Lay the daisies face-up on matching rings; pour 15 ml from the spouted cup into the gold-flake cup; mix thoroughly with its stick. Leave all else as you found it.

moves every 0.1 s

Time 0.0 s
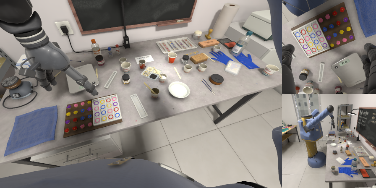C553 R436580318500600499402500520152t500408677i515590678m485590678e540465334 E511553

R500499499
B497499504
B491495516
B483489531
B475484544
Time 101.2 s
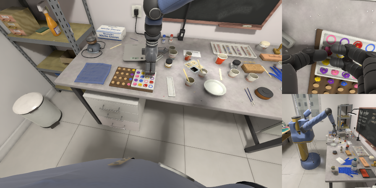C553 R517621384499600501495501400005t500485658i515512660m485512659e596474336 E511553

R508509497
R502508499
R500505499
R499502499
hold
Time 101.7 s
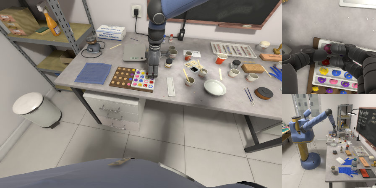C553 R519625383500600500495500400005t500485658i515512660m485512660e598477336 E511553

hold
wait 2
Rt500499500i500501500m500501500
Rt500497500i500503500m500503500
Rt500496500i500504500m500504500
Rt500495500i500505500m500505500
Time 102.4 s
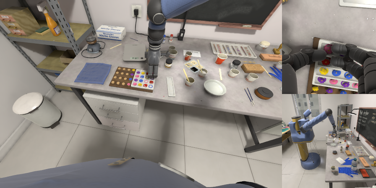C553 R519625383500600500495500400009t500483658i515514660m485515660e598477337 E511553

Rt500495500i500506500m500507500
Ri500505500
hold
Rm500501500
hold
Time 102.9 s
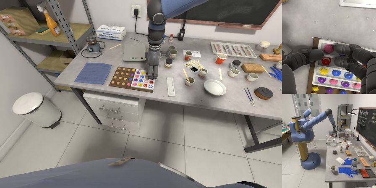C553 R519625383500600500495500400021t500478658i515521660m485521660e598477337 E511553

hold
R499499499500501500500
R499497499
R499494499
R496491498500499500500
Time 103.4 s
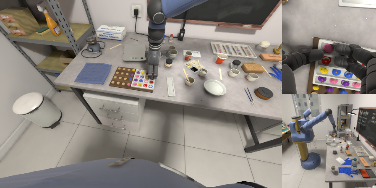C553 R519624383500600500494500400021t500477658i515521660m485521660e598476336 E511553

R491490495
R483491490500498500500e488494500
R475491486500497499500
R469492482500497499500
R465495479500497500500
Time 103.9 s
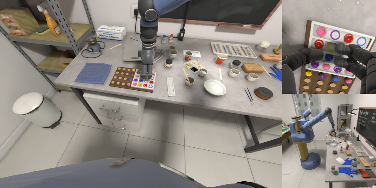C553 R509619377500600500498500400021t500477658i515521660m485521660e591472336 E511553

R462498478500496501500
R461500478500496500500e472500506
R463503478500496500500e470501506
R464504479500496500500e473504507
R471506483500497500500e478507508
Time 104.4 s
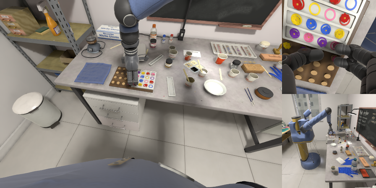C553 R489620365501600501506501400021t500478658i515521660m485521660e576472339 E511553

R477508486499498501500e482508507
R485509491499498501500e489509507
R492508496
R497506498
R499505499
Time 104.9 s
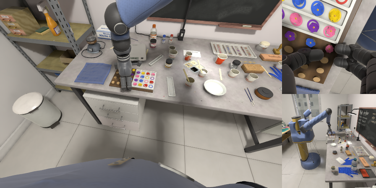C553 R482624361500600500508500400021t500478658i515521660m485521660e569476342 E511553

Ri500501501
hold
hold
Rt500505501i500497502m500495500
R499502500
Rm500495500
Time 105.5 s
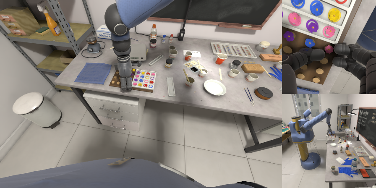C553 R482625361500600499508499400015t500481659i515518658m485518660e569476343 E511553

Rt500504500i500497502m500496500
Ri500497502
R500501500i500497502
R500498500t500500499i500501502
R500495500t500501498i500500501m500497499
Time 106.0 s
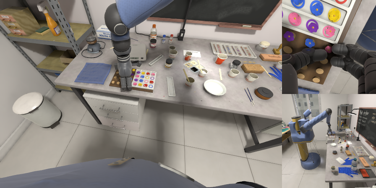C553 R482625361500600499508499400008t500485659i515515659m485514660e569476342 E511553

R504491501t500502499
R510487502t500501500m500499500
R520487504
R529489507i500499500e526491491
R535493508t500501500
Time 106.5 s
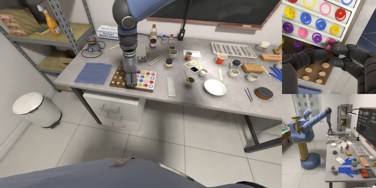C553 R489620363500600500508500400006t500486658i515515660m485512660e578472339 E511553

R537496508
R535501508
R529505507
R518508504
R508510502501500499500t500499500e502505502
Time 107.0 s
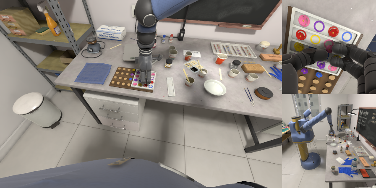C553 R507621368499600499508500400005t500486658i515515660m485512660e592473336 E511553

R502509500
R499506499m500501500
R499503499
hold
hold
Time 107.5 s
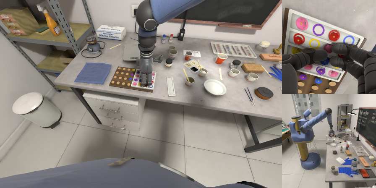C553 R508624368500600500508500400006t500486658i515515660m485513660e591474337 E511553

hold
Rt500501500
Rt500499500
Rt500496500i500503500m500504500
Rt500493500i500506500m500507500
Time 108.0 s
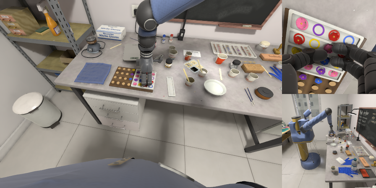C553 R508624368500600500508500400008t500484658i515515660m485514660e591474337 E511553

Rt500493500i500506500m500508500
hold
hold
hold
hold
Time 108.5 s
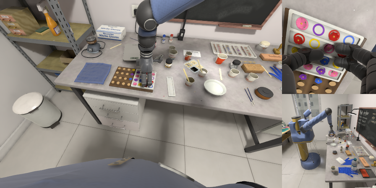C553 R508624368500600500508500400021t500478658i515521660m485521660e591474337 E511553

hold
hold
R499497500
R499493500
R494489500500501500500
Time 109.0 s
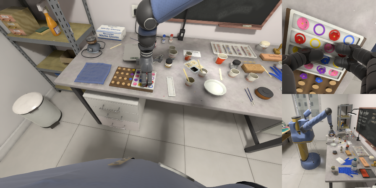C553 R508624368500600500508500400021t500477658i515521660m485522660e591473336 E511553

R488487500500503500500
R476489503500507500500
R463492506500511500500e471503509
R457498507500512500500e464507512
R458503506500511500500e466512514
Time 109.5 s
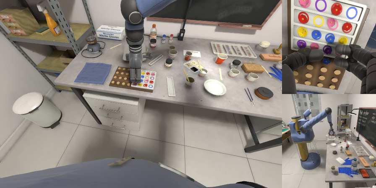C553 R493619371500600500493500400021t500477658i515521660m485522660e580473339 E511553

R468507505500509500500
R481510503500506500500
R492511500
R497509500
R499506500
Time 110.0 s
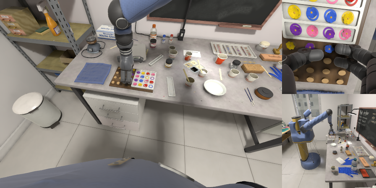C553 R484625372500600500484500401021t500477658i515521660m485522660e571479344 E511553

hold
hold
Rt500502500
R499499499t500506500i500496500m500496500
R499499498
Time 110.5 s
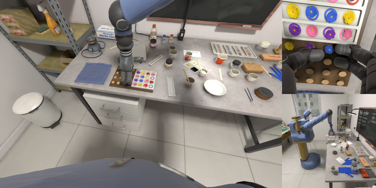C553 R484625372500600500484500401019t500480658i515520660m485521660e571480344 E511553

Ri500495500m500496500
Rt500502500i500495500m500496500
Rt500498500i500501500m500500501
Rt500500499i500499500m500499500
Rt500502500i500498500m500497500
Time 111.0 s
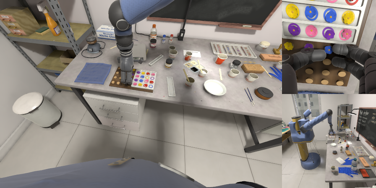C553 R484625372500600500484500401011t500483658i515516660m485517660e572480344 E511553

Rt500501500i500498500m500499500
Rt500501499i500498499m500498499
Rt500500501m500499500
Rt500502500
Rt500500501
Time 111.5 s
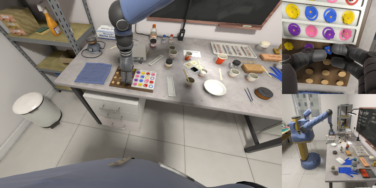C553 R484625372500600500484500401007t500484658i515514659m485514660e571480344 E511553

Rt500501499i500498500m500498499
Rt500501499
hold
Rt500501500m500499500
hold
